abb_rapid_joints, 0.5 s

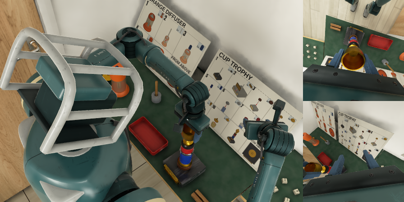R joints 47 26 -25 100 -117 84 -14, 558 -107 1115, 42 60 -68, 82 -58 0, 59. L joints 85 19 -87 104 -94 93 -86, 394 14 1034, 0 0 -100, -15 99 0, 57. Torso joints 480. Base. Camera -41 -436 2021, 32 51 -80, 84 -54 0
T_ROB_R: MoveAbsJ [46.8,26.4,-24.8,100.5,-117.0,84.2,-14.4], vmax, fine, tool0;
T_ROB_R: g_MoveTo 58.5;
T_ROB_L: MoveAbsJ [84.7,19.0,-86.5,104.2,-94.4,92.9,-86.4], vmax, fine, tool0;
T_ROB_L: g_MoveTo 57.5;
Set_torso [479.6];
Set_base [0.0,0.0,0.0];

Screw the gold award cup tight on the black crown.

T_ROB_R: MoveAbsJ [46.9,26.4,-24.9,100.4,-117.0,84.3,-14.4], vmax, fine, tool0;
T_ROB_L: MoveAbsJ [84.5,18.9,-86.4,104.2,-94.6,93.1,-79.4], vmax, fine, tool0;
T_ROB_L: g_MoveTo 46.4;
Set_base [-0.1,0.0,0.0];
